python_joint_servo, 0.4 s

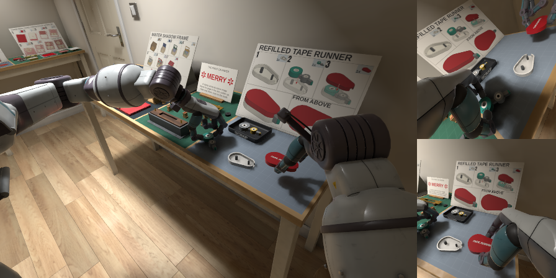R joints 81 42 -36 119 -119 76 -128, 707 -63 71, -11 48 -87, 98 22 0, 23, tips 22 28 153, 22 87 154, 9 55 79. L joints 96 67 -62 126 57 -69 43, 673 242 10, 0 0 -100, -96 29 0, 20, tips 25 -29 134, 25 -85 135, 9 -54 81. Torso joints 292. Camera 298 -318 466, 46 69 -57, 80 -60 -7
right.servo_j([1.409, 0.725, -0.628, 2.085, -2.078, 1.328, -2.232])
right.gripper.move(0.023)
right.move_thumb(0.022, 0.028, 0.153)
right.move_index(0.022, 0.087, 0.154)
right.move_middle(0.009, 0.055, 0.079)
left.servo_j([1.676, 1.168, -1.084, 2.201, 0.996, -1.196, 0.742])
left.gripper.move(0.020)
left.move_thumb(0.025, -0.029, 0.134)
left.move_index(0.025, -0.085, 0.135)
left.move_middle(0.009, -0.054, 0.081)
torso.move(0.292)

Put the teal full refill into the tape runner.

right.gripper.move(0.008)
right.move_thumb(0.025, 0.057, 0.145)
right.move_index(0.027, 0.058, 0.146)
right.move_middle(0.009, 0.055, 0.078)
left.servo_j([1.735, 1.154, -1.079, 2.212, 1.027, -1.257, 0.776])
left.gripper.move(0.005)
left.move_thumb(0.024, -0.036, 0.131)
left.move_index(0.027, -0.075, 0.132)
left.move_middle(0.009, -0.055, 0.079)
